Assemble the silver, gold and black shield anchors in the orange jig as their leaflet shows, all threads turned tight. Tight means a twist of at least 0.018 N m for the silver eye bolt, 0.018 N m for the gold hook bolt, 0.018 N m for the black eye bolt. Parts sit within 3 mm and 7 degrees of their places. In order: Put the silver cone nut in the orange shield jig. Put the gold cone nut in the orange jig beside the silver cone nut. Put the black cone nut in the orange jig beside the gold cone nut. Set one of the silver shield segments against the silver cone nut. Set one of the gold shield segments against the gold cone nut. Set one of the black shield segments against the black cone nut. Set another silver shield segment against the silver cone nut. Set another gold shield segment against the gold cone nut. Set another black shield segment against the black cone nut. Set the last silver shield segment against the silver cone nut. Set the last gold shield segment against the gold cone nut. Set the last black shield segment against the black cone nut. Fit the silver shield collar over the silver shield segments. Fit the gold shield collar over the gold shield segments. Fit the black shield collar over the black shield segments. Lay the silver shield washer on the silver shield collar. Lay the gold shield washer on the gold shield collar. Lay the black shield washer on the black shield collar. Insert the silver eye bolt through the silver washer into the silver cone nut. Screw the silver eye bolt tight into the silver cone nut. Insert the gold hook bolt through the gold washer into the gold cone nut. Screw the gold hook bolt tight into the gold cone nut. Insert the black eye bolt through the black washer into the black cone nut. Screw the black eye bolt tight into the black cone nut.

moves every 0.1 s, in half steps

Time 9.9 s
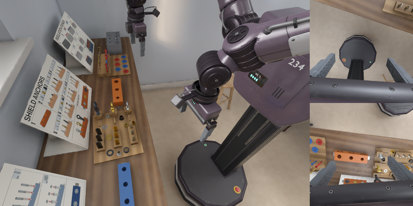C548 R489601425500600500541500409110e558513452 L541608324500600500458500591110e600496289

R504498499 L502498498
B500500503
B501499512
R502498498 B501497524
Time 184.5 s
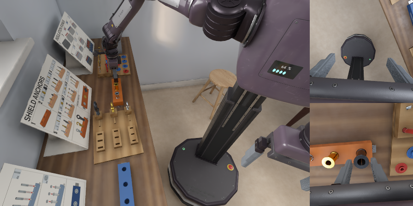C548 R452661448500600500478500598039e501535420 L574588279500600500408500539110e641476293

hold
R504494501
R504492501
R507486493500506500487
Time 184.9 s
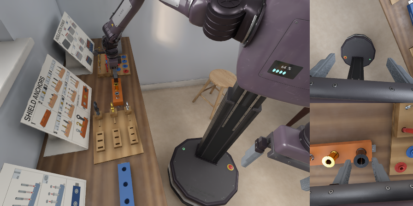C548 R452660448500600500479500598043e501534420 L574588279500600500408500539110e641476293

R511480480500516500500
R521480459500532500500
R531484434500550500500
R537486419500562500500
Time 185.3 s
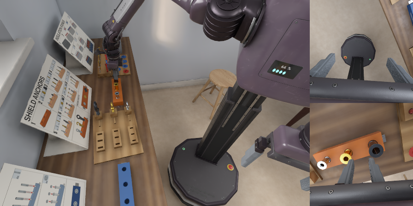C548 R457656437500600500509500600030e505528423 L574588279500600500408500539110e641476293

R538488411500568500500
R539492407498570500500e530502525
R541492407498570500500e528512525
R541492407500570500500e523514520
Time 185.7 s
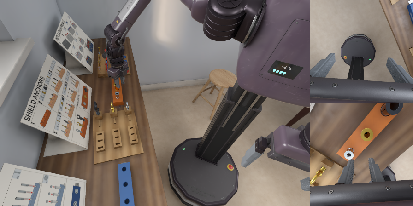C548 R465654417500600500558500582030e513527429 L574588279500600500408500539110e641476293

R541492407500572500500e516520515
R541492409498570500500e509524509
R540494411498568500500e503526507
R534500424500558498500
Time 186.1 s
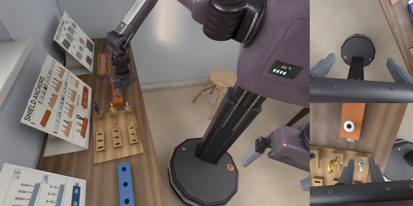C548 R474653397499600500591501542030e516531432 L574588279500600500408500539110e641476293

R525508445500542498500
R515510468500526500500
R508508487498512500500
R504504499498504500500
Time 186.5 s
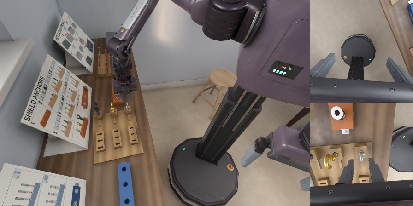C548 R476655391500600500597500526030e514535431 L574588279500600500408500539110e641476293

R504500501
hold
hold
hold
R502504500
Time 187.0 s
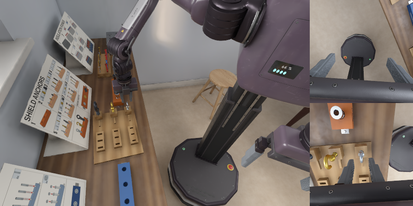C548 R476655390500600500597500526030e514535431 L574588279500600500408500539110e641476293

R502512500
R502524502
R502532500
R502530500e483520489
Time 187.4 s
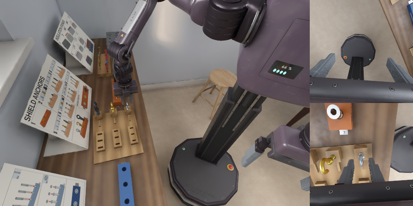C548 R476661390500600500597500526030e511536429 L574588279500600500408500539110e641476293

R502524500
R504514501
R504504503500500500470
hold
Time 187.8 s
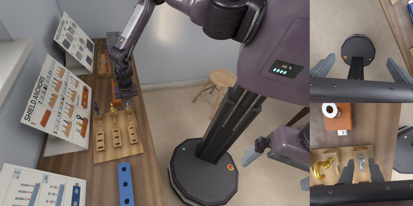C548 R476664390500600500597500526030e509539428 L574588279500600500408500539110e640475293

R502498500
hold
hold
hold
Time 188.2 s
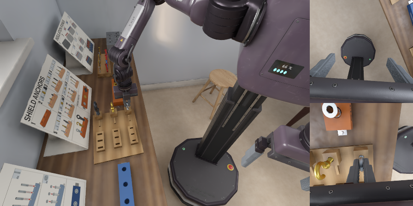C548 R476664390500600500597500526007e509539428 L574588279500600500408500539110e640475293

hold
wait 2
R504494501
R504490501
R502480502
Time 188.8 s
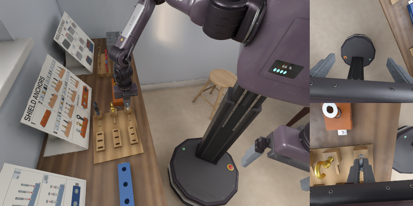C548 R477664390500600500597500526007e510538428 L574588279500600500408500539110e640475293

R502468502
R504456503
R504448501500498500500
R502442502500492500500e524482514
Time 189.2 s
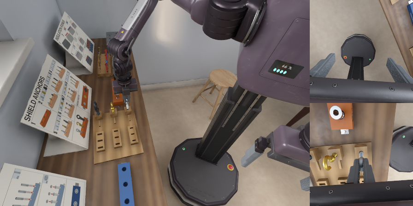C548 R476656391500600500597500526007e514534431 L574588279500600500408500539110e640475293

R499440504500484500500e522482512
R494454511500466500500e515478506
R489474517500446500500e502478498
R487488520500434500500e491480491
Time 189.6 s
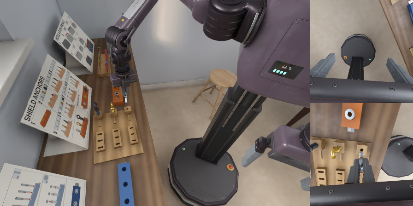C548 R475645393500600500586500550007e518530433 L574588279500600500408500539110e641476293

R485494520500426500500e489480490
R484498522500424502500
R486498522500424502500
R488498522500422502500
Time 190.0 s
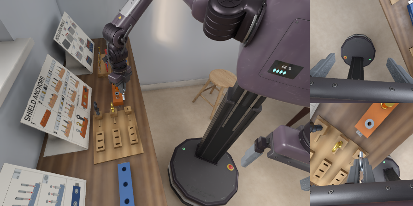C548 R472645397500600500552500585007e516525431 L574588279500600500408500539110e641476293

R486498522500422500500e486484486
R486498522500422500500e488488488
R484498522500422502500e486486486
R486498524500422502500e484484483
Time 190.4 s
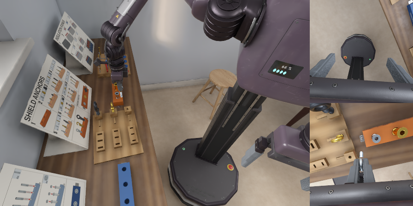C548 R467645402500600500488500599007e513521428 L574588279500600500408500539110e641476293

R486498522500424500500e483486481
R486496522500424500500e483486481
R486496522500422502500e485488481
R486498522500422502500e485488481
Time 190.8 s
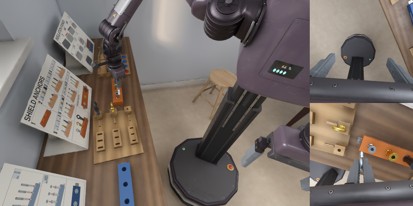C548 R464645406500600500441500581007e510517424 L574588279500600500408500539110e641476293

R486498522502424500500e481490479
R486498522502424500500e481490479
R489502520500430500500e481496481
R491508517500446500500e482500483
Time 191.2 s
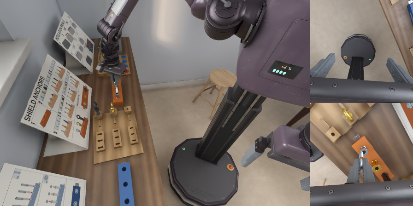C548 R461645411500600500406500535007e507515420 L574588279500600500408500539110e641476293

R494512511500462500500e484508487
R499510506500478500500
R502504502
R502500502
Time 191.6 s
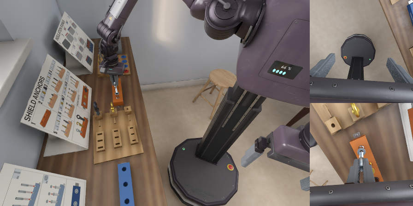C548 R459648412500600500401500510007e505516418 L574588279500600500408500539110e641476293

hold
hold
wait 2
R504500501
R504502499
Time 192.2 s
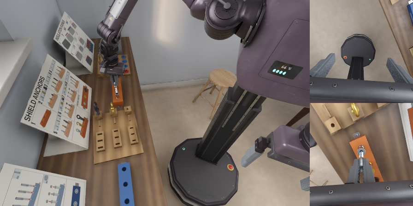C548 R459648413500600500401500511007e504516418 L574588279500600500408500539110e641476293

R504506499
R502510500
R502514502
R502516502500498500500
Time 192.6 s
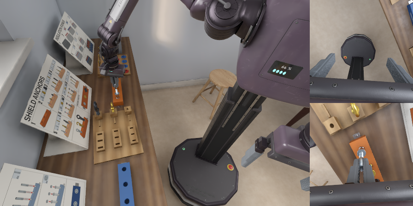C548 R459651412500600500401500511007e503518417 L574588279500600500408500539110e641476293

R502516500
R504510501
R504504501
hold
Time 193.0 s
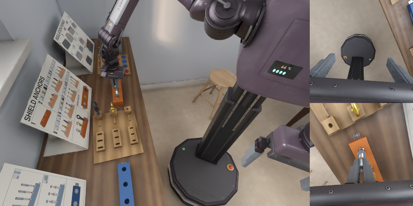C548 R459653412500600500401500510007e502519417 L574588279500600500408500539110e641476293

hold
R502504502
R502514502
R502522500
R504526501
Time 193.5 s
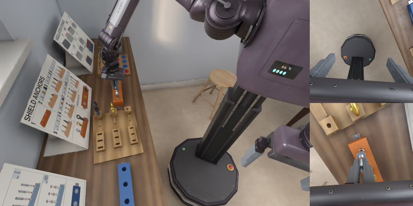C548 R459656412500600500401500510007e500522416 L574588279500600500408500539110e641476293

R504524501
R502518500
R502510500
R504508501500508502500
